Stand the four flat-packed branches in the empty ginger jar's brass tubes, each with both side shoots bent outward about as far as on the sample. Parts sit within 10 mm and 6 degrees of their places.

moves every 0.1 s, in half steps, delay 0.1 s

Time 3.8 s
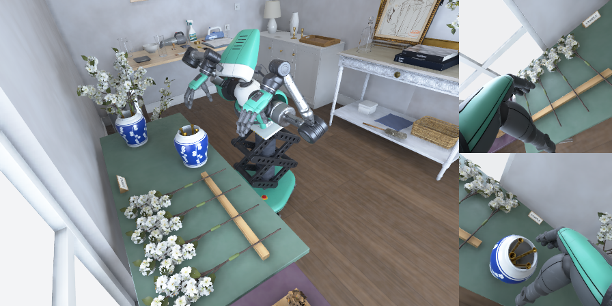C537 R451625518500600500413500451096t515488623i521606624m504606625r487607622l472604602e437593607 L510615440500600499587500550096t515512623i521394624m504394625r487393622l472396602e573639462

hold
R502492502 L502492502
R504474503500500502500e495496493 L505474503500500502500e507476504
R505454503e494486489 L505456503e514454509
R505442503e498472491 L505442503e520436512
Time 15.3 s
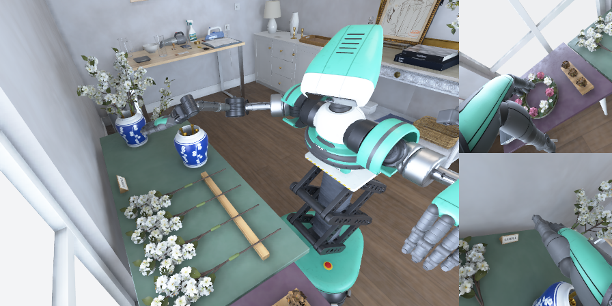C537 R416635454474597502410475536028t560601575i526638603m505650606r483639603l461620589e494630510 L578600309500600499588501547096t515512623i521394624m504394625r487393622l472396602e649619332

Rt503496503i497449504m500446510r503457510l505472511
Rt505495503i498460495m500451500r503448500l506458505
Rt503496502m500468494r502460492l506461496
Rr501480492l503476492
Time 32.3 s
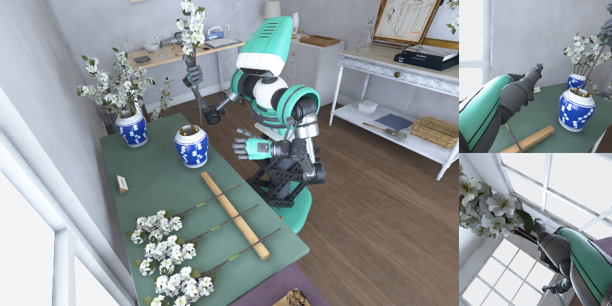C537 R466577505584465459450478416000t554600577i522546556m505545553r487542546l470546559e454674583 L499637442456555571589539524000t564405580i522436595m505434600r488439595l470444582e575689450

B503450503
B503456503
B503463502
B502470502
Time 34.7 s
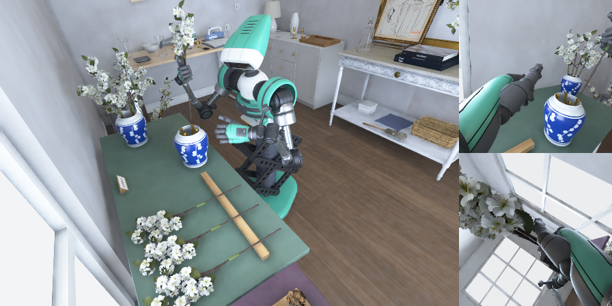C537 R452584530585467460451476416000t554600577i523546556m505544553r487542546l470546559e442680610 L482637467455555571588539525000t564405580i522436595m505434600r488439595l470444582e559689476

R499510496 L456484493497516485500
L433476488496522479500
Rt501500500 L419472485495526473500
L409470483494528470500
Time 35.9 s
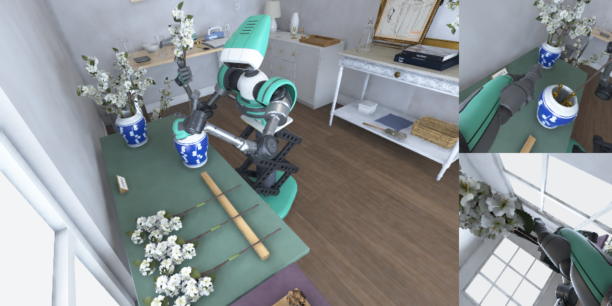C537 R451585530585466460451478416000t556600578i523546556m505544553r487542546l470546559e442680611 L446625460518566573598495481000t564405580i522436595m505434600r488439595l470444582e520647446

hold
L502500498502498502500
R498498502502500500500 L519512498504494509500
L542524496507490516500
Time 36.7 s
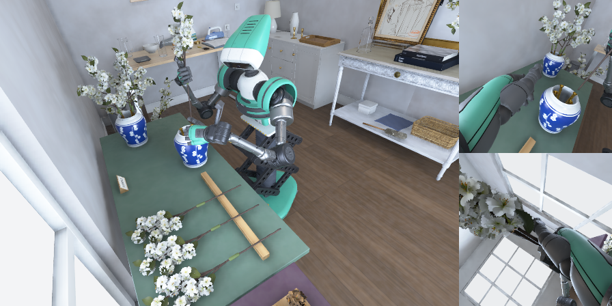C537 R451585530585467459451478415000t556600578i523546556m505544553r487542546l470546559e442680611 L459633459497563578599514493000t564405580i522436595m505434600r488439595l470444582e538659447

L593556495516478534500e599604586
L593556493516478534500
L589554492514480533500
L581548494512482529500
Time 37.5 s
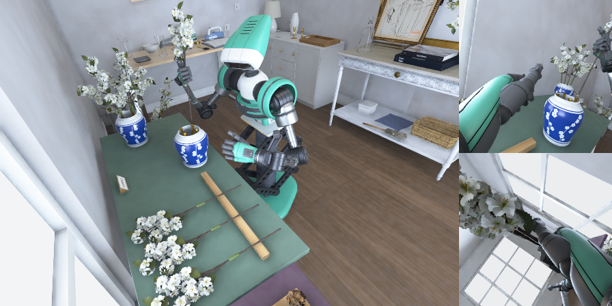C537 R451585530585467459451478416000t556600578i523546556m505544553r487542546l470546559e442680611 L489650457453539579582551524000t564405580i522436595m505434600r488439595l470444582e567691483

hold
L500500500
L498498500
R502494502 L482488500497504493500
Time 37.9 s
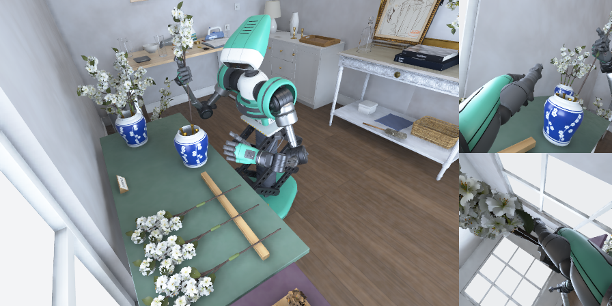C537 R451585530585467459451478416000t556600578i523546556m505544553r487542546l470546559e442680611 L489651457453538580582552524000t564405580i522436595m505434600r488439595l470444582e567692485

R501490504 L461476502495510485500
R501490504 L440462504490516478500
L427456505489518473500
L417448507488520471500
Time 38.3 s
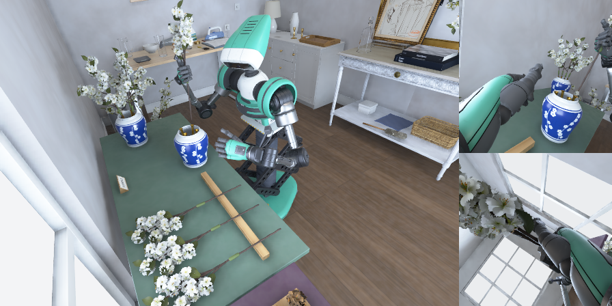C537 R451584531585467459451478416000t556600578i523546556m505544553r487542546l470546559e441679611 L481646458465547581589543514000t564405580i522436595m505434600r488439595l470444582e565687474

L408446510486522467500
L406444509484522466500
L409446508484520466500e393400425
L413448507486518469500
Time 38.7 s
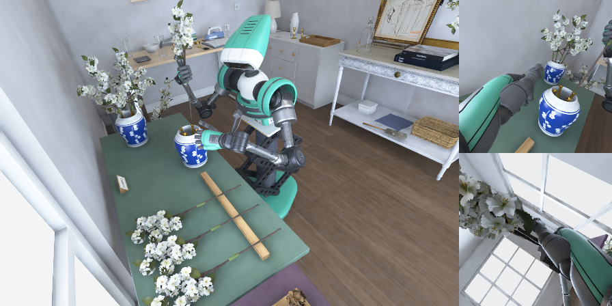C537 R451584530585466459451478416000t556600578i523546556m505544553r487542546l470546559e441679611 L464636459490560580598521496000t564405580i522436595m505434600r488439595l470444582e552669452

L419452508488518471500
L431458510489516475500
L443466509490512480500
L464478507494508489500
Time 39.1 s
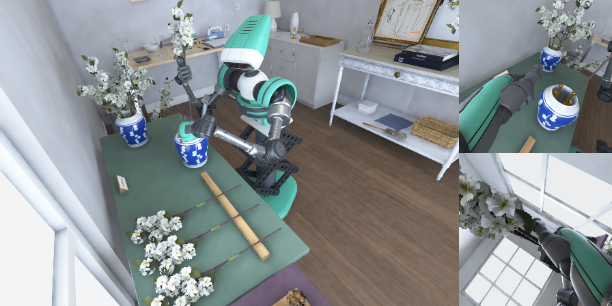C537 R451584531585466459451478416000t556600578i523546556m505544553r487542546l470546559e441679611 L449627460513565575599500483000t564405580i522436595m505434600r488439595l470444582e528652445

R502498500500500502500
hold
L502498498500498500500
hold
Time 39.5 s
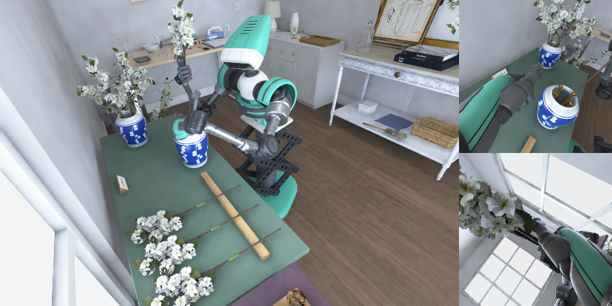C537 R451584531585467459451478416000t556600578i523546556m505544553r487542546l470546559e441679611 L446625460517566573598496481000t564405580i522436595m505434600r488439595l470444582e521646446

hold
hold
hold
R500504500
R498514498
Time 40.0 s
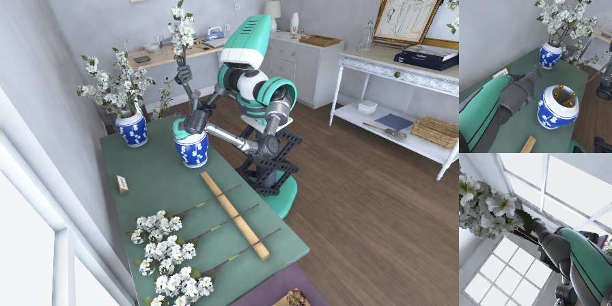C537 R451584531585467459451478416000t556600578i523546556m505544553r487542546l470546559e441679611 L446625460516566573598496482000t564405580i522436595m505434600r488439595l470444582e521646446

R497524495498500498500
R499526496
R499524496500500500500
R501522496
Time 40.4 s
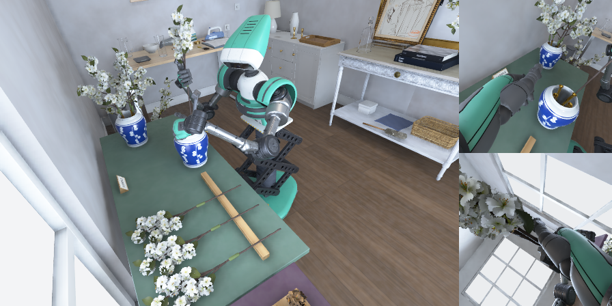C537 R451589530585465460451478416000t556600578i523546556m505544553r487542546l470546559e444682611 L446625460516566573598496482000t564405580i522436595m505434600r488439595l470444582e521646446

R499522496
R499524496
R499530494
R500544492
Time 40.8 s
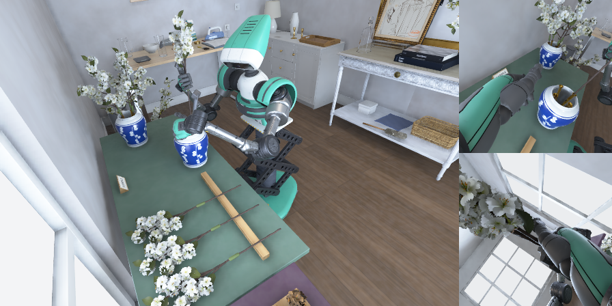C537 R450594529585466460451478416000t556600578i523546556m505544553r487542546l470546559e448685611 L446625460516566573598496482000t564405580i522436595m505434600r488439595l470444582e521646446

R498554489
R496562489
R496564489
R497564487
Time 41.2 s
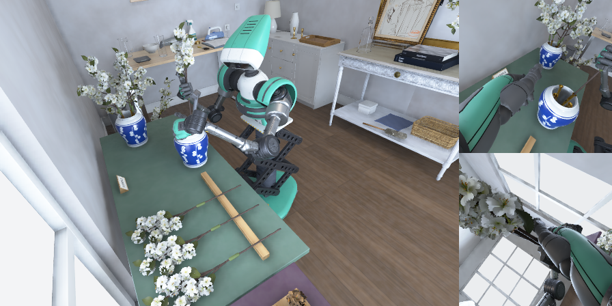C537 R450605527585466459451478416000t556600578i523546556m505544553r487542546l470546559e455689612 L446625460516566573598496482000t564405580i522436595m505434600r488439595l470444582e521646446

R498564487
R497566487
R495568487
R495566485 L500500500
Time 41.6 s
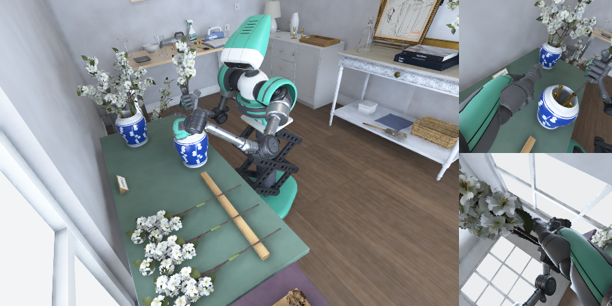C537 R449618524585466459451478416000t556600578i523546556m505544553r488542546l470546559e464694613 L447625461516566573598496482000t564405580i522436595m505434600r488439595l470444582e521646446

R495564485
R495562487
R496550489
R498528491500500500500
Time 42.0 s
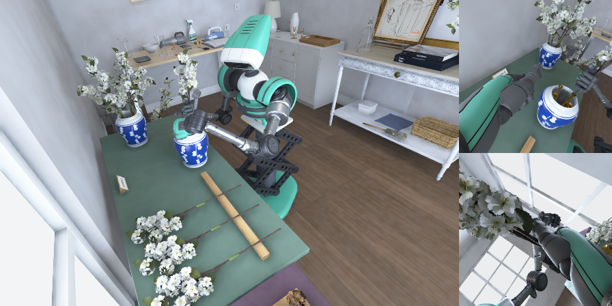C537 R449631522585466459450478416000t556600578i523546555m505544553r488542546l470546559e471696614 L447625461516566573598496482000t564405580i522436595m505434600r488439595l470444582e521646446

hold
hold
hold
R498500498t501499500i500500501m500500502r500499502l500500501
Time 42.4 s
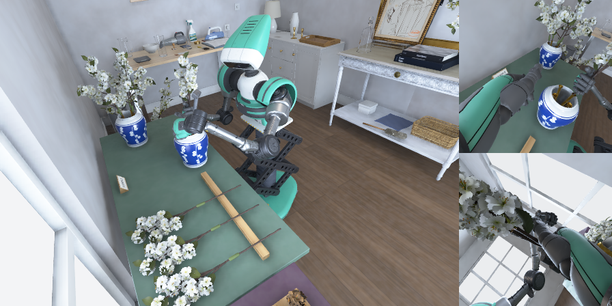C537 R449633522584466458450478416000t556600578i523545555m505544553r488542546l470546559e473696614 L447625461516566573598496482000t564405580i522436595m505434600r488439595l470444582e521646446

Rt503498500i499500516m500498517r501497519l501500510
Rt505497501i499514539m500511543r501508543l499512527
Rt507497501i500533546m500536554r499534553l498518528
Ri501537534m500539541r497536541
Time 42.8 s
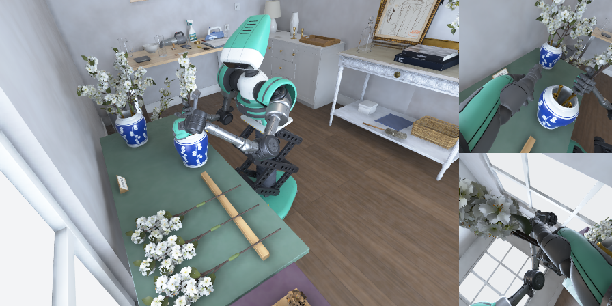C537 R449633522584466458450478416000t559598579i522547581m505544581r491540575l471549577e473696614 L446625461516566573598496482000t564405580i522436595m505434600r488439595l470444582e522646446

Ri501524513m500529518r497529517
Ri501509503m500511504r500513505l499507503
Ri500503500m500507501r500507502l499505502
hold
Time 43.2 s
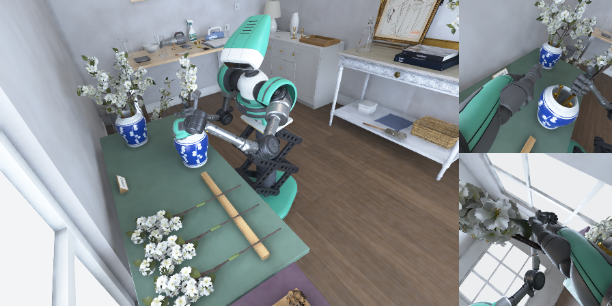C537 R449633522585466459450478416000t564596579i523579605m505580611r486575604l469566590e473696614 L447625460516566573598496482000t564405580i522436595m505434600r488439595l470444582e522646446

R491502502i499489493m500488492r501487492l502490493 L502506492498496500500
R469508510i500487493m500486492r501487492l502490493 L506518473494486499500
R447516518i500487493m500486492r501487492l501490493 L510532451489474496500
R432522525i500497498m500497498r500498498l500498498 L512542433487464495500
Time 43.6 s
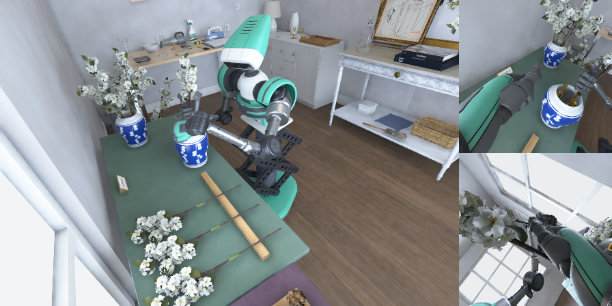C537 R445634523585466459450478416000t564596579i523569599m505570604r487566598l470559585e472696613 L447628457512568572599495488000t564405580i522436595m505434600r488439595l470444582e523647445

R424524533i500498498m500498498r500498498l500498498 L513550427483456492500
R422518553i500498498m500498498r500498498 L513558425481452492500
R427508575502502502500 L511560427479448492500
R439492598504508509500 L508562430479448494500
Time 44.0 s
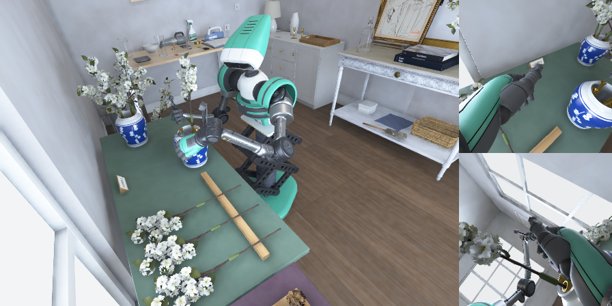C537 R429639531585466459450478416000t564596579i523565596m505567601r488562595l470556582e466694614 L449639442494576565597490520000t564405580i522436595m505434600r488439595l470444582e536649442

R451480610508514520500 L507562434479448494500
R461480612514520529500 L506562440481448492500
R468488608517526536500 L503562445481446492500
R474500597517528538500 L500564451479446492500
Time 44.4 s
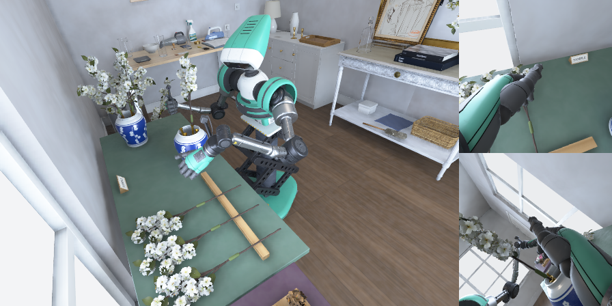C537 R419636553583483447444476421000t564596579i523564595m505566600r488562595l470556582e462690625 L450652428477585548583490556000t564405580i522436595m505434600r488439595l470444582e549651442

R479518583517528538500 L497566454479448492500
R484536566517528538500 L494564460479448492500
R490548549517526536500 L491564465479448492500
R493554533514524531500 L488564469479446492500
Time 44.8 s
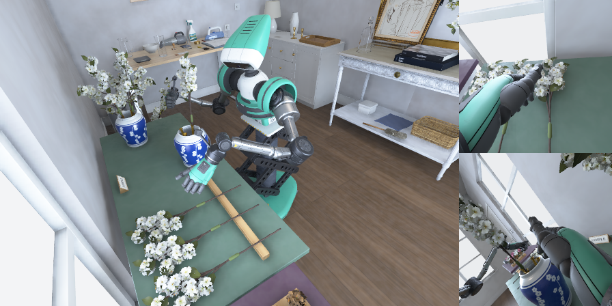C537 R414642568571511430436469430000t564596579i523564595m505566600r488562595l470556582e465687636 L449665417469592525556496583000t564405580i522436595m505434600r488439595l470444582e555652443

R496556520513520527500 L487566475479446492500
R498554508510516522500 L484566480479446492500
R500544500509512518500 L482564486480448490500
R500526498 L480564490480448490500
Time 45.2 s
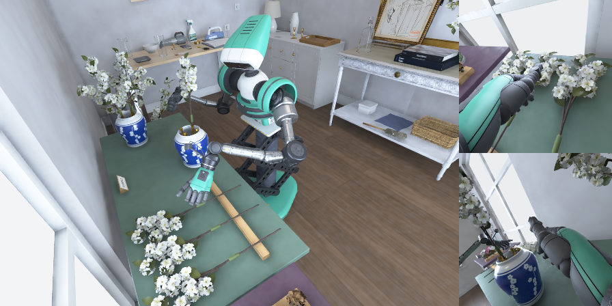C537 R413654571557529423433462436000t564596579i523564595m505566600r488562595l470556582e472689639 L446679411469595500522507597000t564405580i522436595m505434600r488439595l470444582e550658445

L481566494479446492500
L480566500479446492500
L480564506480448490500e415526536
L481558512482452490500e417518538
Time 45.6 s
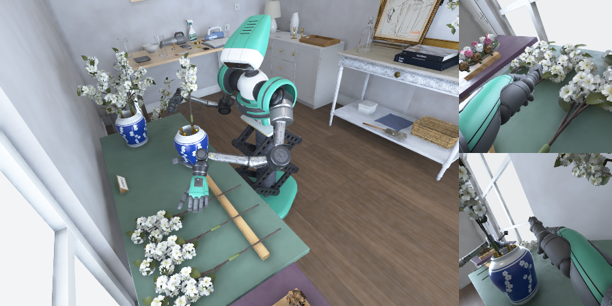C537 R413656571555531423433461436000t564596579i523564595m505566600r488562595l470556582e474689639 L443692409479595477486521597000t564405580i522436595m505434600r488439595l470444582e536665450

L485552515483458492500
L489542516487464495500
L491530513491474496500
R502498500 L496516507495486497500
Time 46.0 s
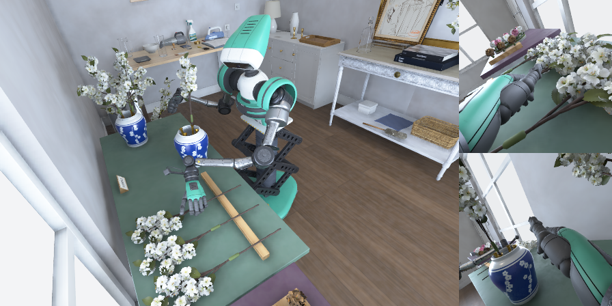C537 R413656571555531423433461436000t564596579i523564595m505566600r488562595l470556582e474689639 L440702411492592462461532586000t564405580i522436595m505434600r488439595l470444582e521669458

hold
hold
hold
L500500500
L500506502
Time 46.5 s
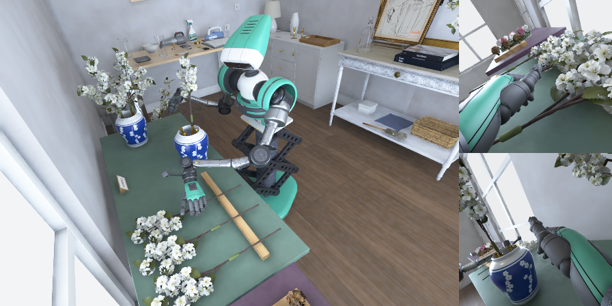C537 R413656571555531423433461436000t564596579i523564595m505566600r488562595l470556582e475689639 L440703412494592461458534584000t564405580i522436595m505434600r488439595l470444582e517669460

L500510502
L502512500
L502510498
L502510498
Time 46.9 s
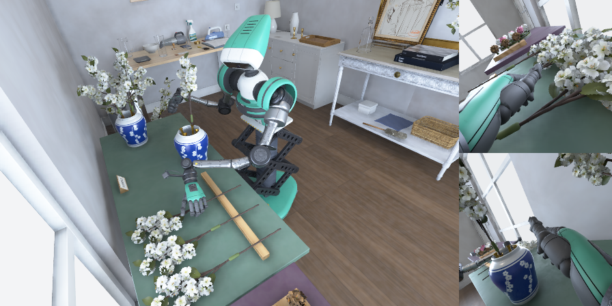C537 R413656571555531423433461436000t564596579i523564595m505566600r488562595l470556582e475689639 L440705412494592461458533584000t564405580i522436595m505434600r488439595l470444582e517670461

L502510500
L502510500
L500510500
L500512500
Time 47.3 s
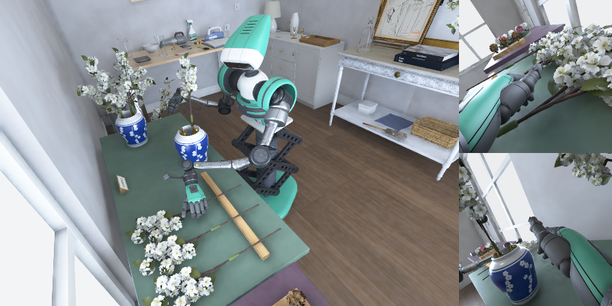C537 R413656571555531423433461436000t564596579i523564595m505566600r488562595l470556582e475689639 L440707412494592461458533584000t564405580i522436595m505434600r488439595l470444582e518670461

L502512502
L502512502
L502510500
L502508500
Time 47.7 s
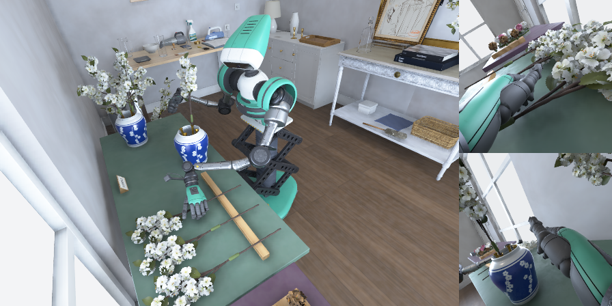C537 R413656571555531423433461436000t564596579i523564595m505566600r488562595l470556582e475689639 L441710412494592461458534584000t564405580i522436595m505434600r488439595l470444582e518671462

L500508500
L500508500
L500508500
L500508500
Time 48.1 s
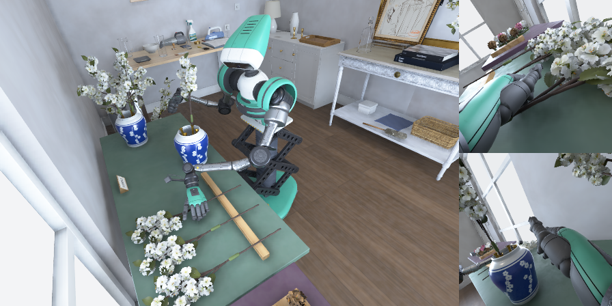C537 R413656571555531423433461436000t564596579i523564595m505566600r488562595l470556582e475689639 L441712412494592461458534584000t564405580i522436595m505434600r488439595l470444582e518672462

L500508500
L500498500
Lm500500501r500500501
hold
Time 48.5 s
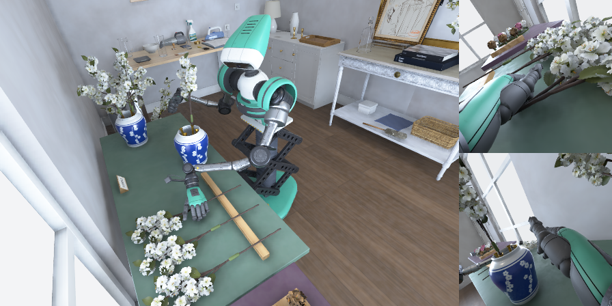C537 R413656571555531423433461436000t564596579i523564595m505566600r488562595l470556582e475689639 L441712412494592461458534584000t564405580i522436595m505434600r488439595l470444582e518672462

L500500500
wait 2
L493500515
L486502528
L480502539
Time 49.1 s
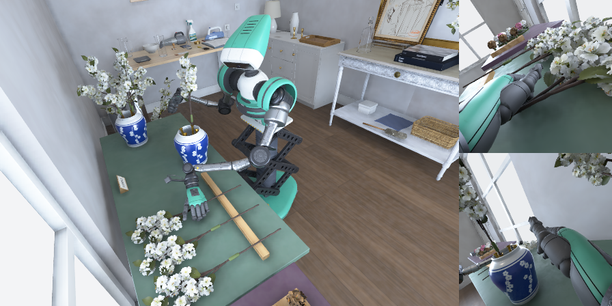C537 R413656571555531423433461436000t564596579i523564595m505566600r488562595l470556582e475689639 L440712412494592461458534584000t564405580i522436595m505434601r488438595l470444582e517672463

L480502539
L481500533m500500499
L487500524
L493498513
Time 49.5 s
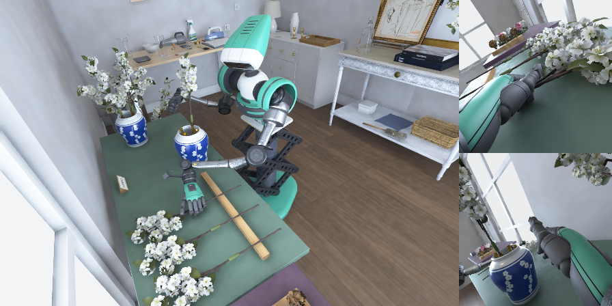C537 R413656571555531423433461436000t564596579i523564595m505566600r488562595l470556582e475689639 L436712420494592461458534584000t564405580i522436595m505434601r488438595l470444582e514673466

L499496504
L500496500m500500501
hold
L500498500
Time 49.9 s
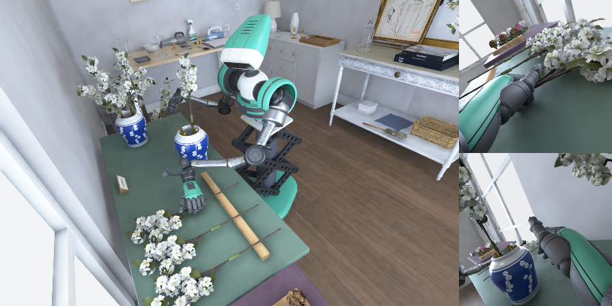C537 R413656571555531423433461436000t564596579i523564595m505566600r488562595l470556582e475689639 L435711421494592461458533584000t564405580i522436595m505434601r488438595l470444582e513673467

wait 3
Lm500508489r500508489l501506491
hold
Lm500508489r501507489l500501500
Lm500507489r501506489l500497505
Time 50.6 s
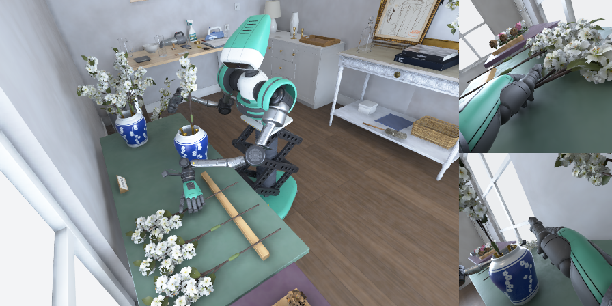C537 R413656571555531423433461436000t564596579i523564595m505566600r488562595l470556582e475689639 L435711421494592461458533584000t564405580i522436595m505440592r487445587l470449575e513673467

Lm500507488r500506489l500496506
Lm500507488r500506488
Lm500506488r499505488
Li500502498m501500500r500500501l500501499
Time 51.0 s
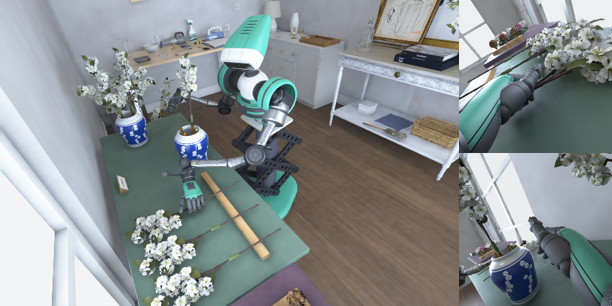C537 R413656571555531423433461436000t564596579i523564595m505566600r488562595l470556582e475689639 L435711421494592461458533584000t564405580i522436595m505448579r488452574l470446581e513673467

Lt498499500m501500500r500500501
Lt496498499i500503498m500499500r500499500l500501498
Lt494497499i500503497m499500499r500500499l500501498
Lt494497499
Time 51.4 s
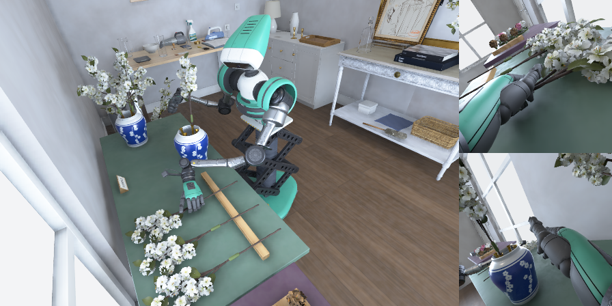C537 R413656571555531423433461436000t564596579i523564595m505566600r488562595l470556582e475689639 L435711421494592461458533584000t563404579i522438593m506450576r488453571l470447579e513673467

L500492500500498502500t495498499m500500499r500500499l500501499
L498480500501496506500t496498499i500501499
L498470500502494511500
L498468500504494511500t498499500i500501499m500500499
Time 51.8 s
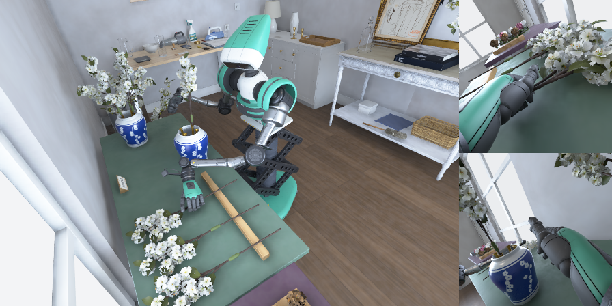C537 R413656571555531423433461436000t564596579i523564595m505566600r488562595l470556582e475689639 L435710421493592461456533584000t556401578i522440591m505450574r488453570l470448578e513672467

L498468500502492511500i500502498l500501499
L496468499502492511500
L496466501502492511500i500502497m500500499l500501498
L498462502503492513500i500502497r500500499l500501498
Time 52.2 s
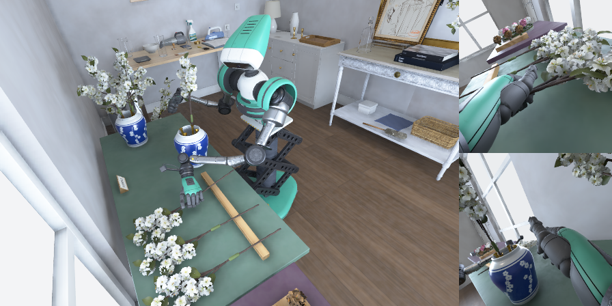C537 R413656571555531423433461436000t564596579i523564595m505566600r488562595l470556582e475689639 L434704421488592462450528582000t555400578i522442590m505450573r488453569l470449577e512672466

L497452504503494517500i500502497m500500499e502490488
L496442507504496519500i500502497m500500498l500501498
L497428516507502524500i500502497r500500499
L496418528510510529500m500500497r500500498
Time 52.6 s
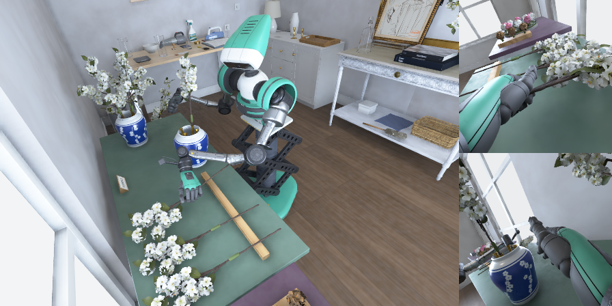C537 R413656571555531423433461436000t564596579i523564595m505566600r488562595l470556582e475689639 L433694422479591463444520580000t554400578i522444587m505450572r488453568l470450575e513670464

L500408539512518533500i500502497l500501499
L500402549511528535500m500500498r500500498e535504481
L501402555511534535500i500502497m500500498r500500498e537504481
L500402557511538535500m500500498r500500498l500501499e531504486
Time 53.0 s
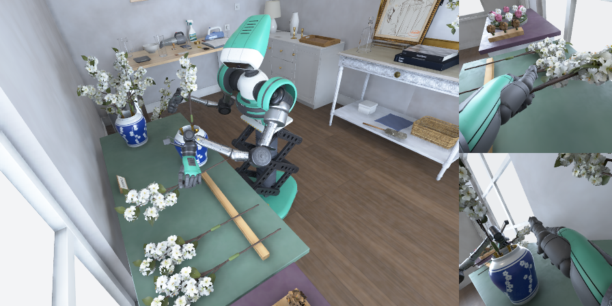C537 R413656571555531423433461436000t564596579i523564595m505566600r488562595l470556582e475689639 L432676430456586474452501587000t554400578i522446585m505450569r488453566l471450573e518671461

L500404557513538535500i500502497m500500498r500500498e524506493
L499402555513538535500m500500498r500500498e517504497
L499404555513536535500i500501497m500500498r500500498l500501499e510504500
L499406555513538535500i500501497m500500498r500500498e504506503
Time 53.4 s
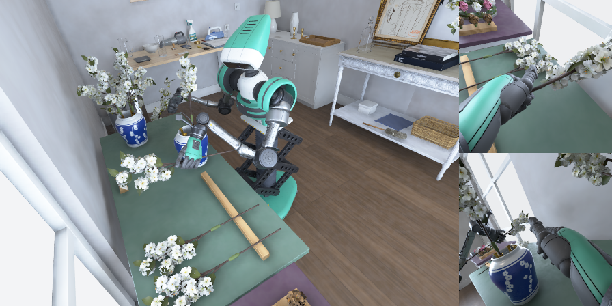C537 R413656571555531423433461436000t564596579i523564595m505566600r488562595l470556582e475689639 L430656443432573496478484596000t554400578i522447582m505450567r488454564l471451573e523671459

L497410556513538535500m500500498e499508506
L497410556511538537500i500501497m500500498r500500498l500501499
L495410556511536537500m500500498
L497414555513536535500i500501497m500500498r500500498
